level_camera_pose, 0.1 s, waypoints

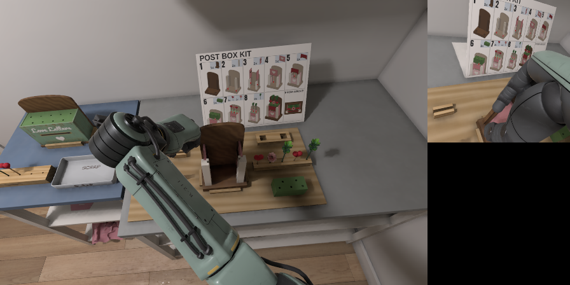R -123 485 328, -13 98 12, 64 -1 77, 8, tips 19 37 149, 21 75 150, 8 53 90, -13 48 80. Base. Camera 1506, -4 82 58, 100 5 0
R469621332487598512564499577008t500500500i500500500m500500500r500500500 B500500500

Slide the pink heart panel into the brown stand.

R461625331495600505547498588008
